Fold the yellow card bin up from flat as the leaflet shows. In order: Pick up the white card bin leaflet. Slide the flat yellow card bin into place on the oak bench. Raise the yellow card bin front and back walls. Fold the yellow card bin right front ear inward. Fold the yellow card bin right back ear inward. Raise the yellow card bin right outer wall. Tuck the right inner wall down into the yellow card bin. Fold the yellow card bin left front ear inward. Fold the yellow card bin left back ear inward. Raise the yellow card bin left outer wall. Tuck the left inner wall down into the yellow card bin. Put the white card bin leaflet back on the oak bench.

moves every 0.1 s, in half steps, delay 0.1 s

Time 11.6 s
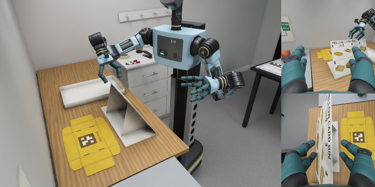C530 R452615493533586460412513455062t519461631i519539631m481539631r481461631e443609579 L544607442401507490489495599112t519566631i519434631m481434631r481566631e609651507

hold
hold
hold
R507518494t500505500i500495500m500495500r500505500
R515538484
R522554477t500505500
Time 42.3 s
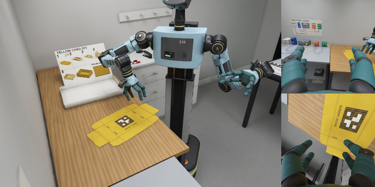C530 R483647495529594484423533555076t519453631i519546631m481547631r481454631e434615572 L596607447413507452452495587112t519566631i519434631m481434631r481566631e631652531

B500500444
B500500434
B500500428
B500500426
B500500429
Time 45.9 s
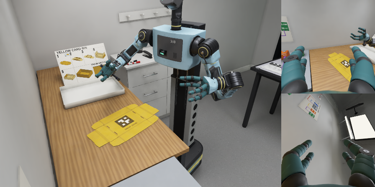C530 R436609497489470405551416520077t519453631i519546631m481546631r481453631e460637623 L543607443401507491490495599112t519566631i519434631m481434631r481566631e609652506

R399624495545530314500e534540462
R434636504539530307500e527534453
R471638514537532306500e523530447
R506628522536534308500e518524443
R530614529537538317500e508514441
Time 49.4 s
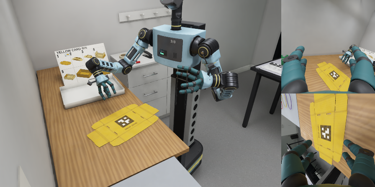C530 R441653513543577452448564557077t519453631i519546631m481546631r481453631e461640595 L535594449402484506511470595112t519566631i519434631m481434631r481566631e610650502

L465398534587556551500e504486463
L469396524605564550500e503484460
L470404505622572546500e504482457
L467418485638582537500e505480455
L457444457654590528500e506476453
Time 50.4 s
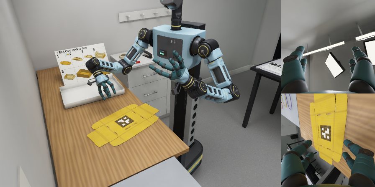C530 R441653513543577452448564557077t519453631i519546631m481546631r481453631e461640595 L510578435425437483540476412112t519566631i519434631m481434631r481566631e612640483

L383726441715566462500
L410742467711550454500
L442736490710536447500e501450449
L473710513711522445500e489454451
L494666536714508446500e470468456
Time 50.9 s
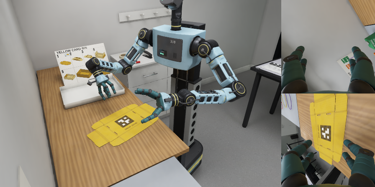C530 R441653513543577452448564557077t519453631i519546631m481546631r481453631e461640595 L491627427405511471522590462112t519566631i519434631m481434631r481566631e613631473

L504614551708490452500e451488466
L502572555688474458500e433510478
L497548551666460460500e422524491
L493536546645450458500e416530501
L490530543629446456500e414530507
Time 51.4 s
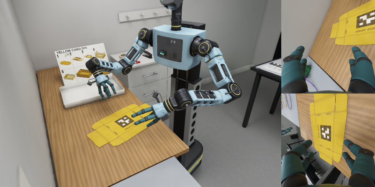C530 R441653513543577452448564557077t519453631i519546631m481546631r481453631e461641595 L491645436417555505541556572112t519566631i519434631m481434631r481566631e604631469

R501500503 L489528545614444455500e416528512
L491524546603444452500e420524514
L493520546593444448500e421520514
L494518547585448447500e425516516
L496512548576452448500e430512515
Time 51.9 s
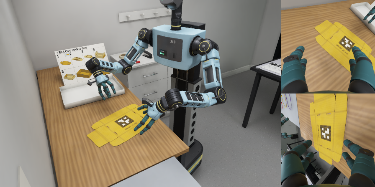C530 R441653513543577452448564557077t519453631i519546631m481546631r481453631e461641595 L489652447435571527504467594112t519566631i519434631m481434631r481566631e585638472

L497510546566456451500e436508516
L500504545557460454500e443504514
L501502541549466457500e450500513
L501500537541472462500e457498511
L501500530532476467500e464498510
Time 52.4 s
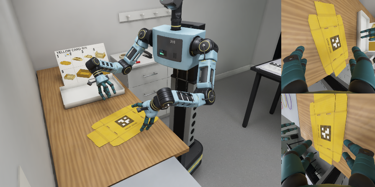C530 R441653513543577452448564557077t519453631i519546631m481546631r481453631e461641595 L489653456450576542464438569112t519566631i519434631m481434631r481566631e574639476

L501500524525482473500e471498508
L503498519518488481500e479498505
L504498512511492487500e486498503
hold
hold
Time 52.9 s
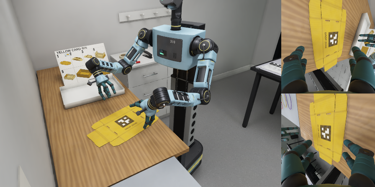C530 R441653513543577452448564557077t519453631i519546631m481546631r481453631e461641595 L490653459456576548449436557112t519566631i519434631m481434631r481566631e570639477

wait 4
L503498503
hold
hold
hold
R502508501t500507500i500494500m500493500r500507500 L502508501t500493500i500507500m500507500r500493500
R502518501t500512500i500489500m500489500r500512500e494496510 L502518501t500488500i500512500m500512500r500488500e510498495
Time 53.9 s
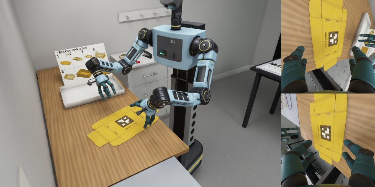C530 R441653513543577452448564557076t519453631i519546631m481546631r481454631e461641595 L490653460457577548448436556112t519566631i519434631m481434631r481566631e570639477

R502532501t500512500i500489500m500489500r500512500e492496520 L501532503t500488500i500512500m500512500r500488500e518498492
R501540503t500512500i500489500m500489500r500512500e494498521 L501540503t500489500i500511500m500511500r500489500
R503544503t500512500i500488500m500488500r500512500 L502544501t500489500i500511500m500511500r500489500
R503546503t500512500i500488500m500488500r500512500 L502544501499502502500t500489500i500511500m500511500r500489500
R503546503t500512500i500487500m500488500r500512500 L504546501t500489500i500511500m500511500r500489500
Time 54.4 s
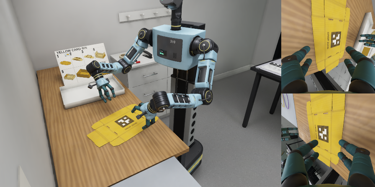C530 R441660513543577452448564557046t519470631i519532631m481532631r481469631e461641598 L490660460457577548448436556083t519549631i519449631m481449631r481551631e573640477

R501546503t500513500i500487500m500487500r500513500 L503546503t500489500i500511500m500511500r500489500
R501546503500500500500t500512500i500487500m500487500r500513500 L503546503t500489500i500511500m500511500r500489500
R501546503t500506500i500492500m500489500r500508500 L502544501t500488500i500511500m500511500r500489500
R501540503t500504500i500494500m500494500r500506500 L502542501t500488500i500512500m500512500r500488500
R502536501t500503499i500496499m500496499r500504499 L502536501t500487500i500512500m500512500r500488500
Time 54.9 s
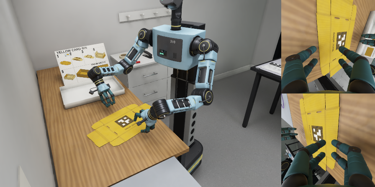C530 R441671513544577453449564557010t519488631i519514632m481513632r481487631e463643600 L490670460457576548449435557047t519530631i519467632m481467632r481533632e574642479

R502528501t500507498i500491497m500493497r500508497 L501528503t500487500i500513500m500513500r500487500
R504520501t500501500i500498500m500498500r500502500 L502520501t500487499i500513499m500513499r500487499
R502512501 Lt500494499i500513499m500513499r500487499
R502504501i500502501m500502501 L502504501t500494500i500506500m500506500r500494500
Li500505500m500505500r500495500
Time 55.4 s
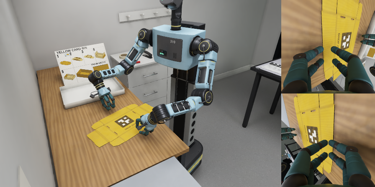C530 R441676513543577453449564557002t519491631i519509631m481509631r481491631e464643600 L490676460457576548449435557012t519513631i519485631m481485631r481515631e574642480

Lt500499500i500501500m500501500r500499500
Lt500496498i500509497m500509497r500491497
Lt500499500i500503500m500503500r500497500
R504512501 L501512503498500499500t500496499i500504498m500504498r500495498
R506534502502500501500 L502534505496500499500t500494498i500507497m500507497r500493497
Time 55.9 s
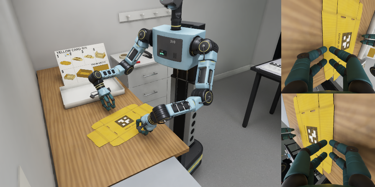C530 R441676513543577453448564557003t519490631i519510631m481510631r481490631e464643600 L490676460457576548449436557002t519509630i519491630m481491630r481509630e574642480

R506546500 L502546507t500501501i500499501m500499501r500501501
R506538500500500500500 L500540506500500500500
R508522497 L496522509502500501500
R512508492 L493508512t500502500
R515504489 L490502515
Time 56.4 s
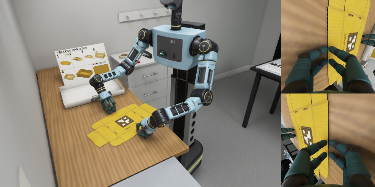C530 R442683513543577453448564557002t519490631i519509631m481509631r481490631e466644599 L489683461457577548449436557002t519509631i519491630m481491630r481509631e574643481

R517502483 L486502518i500498501m500498501
R517500483i500502501m500502501 L485500518
R517500483i500503501 L485500518i500497501m500497501
R518498481503500503500m500502501 L484498519497500497500
R518498481511500511500 L484498519489500489500m500499501
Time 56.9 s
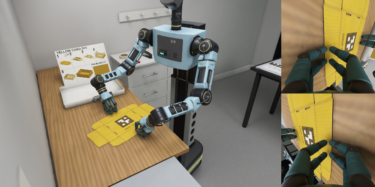C530 R444682511543577453448563557005t519490631i519512631m481512631r481490631e466644598 L487682463457577547448437558006t519510631i519488631m481488631r481510631e573643482

R518498481521500519500 L483498521481500482500
R521498480527500524500i500496500m500496500 L481498521473502475500i500504500m500504500
R521500480530500527500i500494500m500494500 L481500521470502471500i500506499m500506499
R520500482531500529500i500492499m500492499 L484500519467500470500i500508499m500508499
R519502484533500530500i500490498m500490498 L484500519467500470500i500510498m500510498
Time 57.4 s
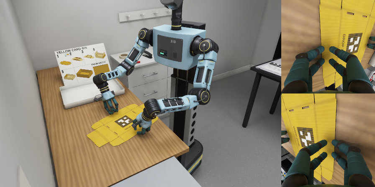C530 R446681509529590468440543567011t519490631i519517633m481518633r481490631e464642593 L486681465472590532440457567011t519510631i519483633m481483633r481510631e569642481

R517502483533498530500i500488497m500488497 L486500518467500470500i500512497m500512497
R517500485533498530500i500487496m500486496 L486500518467500470500i500514496m500513496
R517498485533498530500i500485495m500484495 L487498516467502470500i500515495m500515495
R516496487531500529500i500483494m500483494 L487496516468502472500i500517494m500517494
R516492487528500528500i500482493m500482493 L489492517471502476500i500518494m500518494
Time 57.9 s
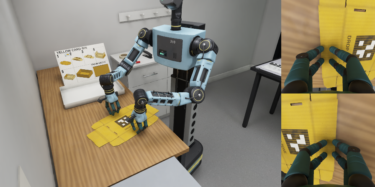C530 R447682507507600494433510574011t519490631i519518634m481518634r481490631e463639583 L484682466494600507433491574012t519510631i519482634m481482634r481510631e560638481

R515492489521500523500i500481493m500481493 L490490515478500480500i500520493m500519493
R514490491512500513500i500480492m500479492 L492490514485500488500i500521492m500521492
R511488494i500479491m500478491 L493486512i500522491m500522491
R509482493496498499500i500477490m500477490 L494484510503500503500i500523490m500523490
R509478495488498491500i500476490m500476489 L494478510511500511500i500524489m500524489
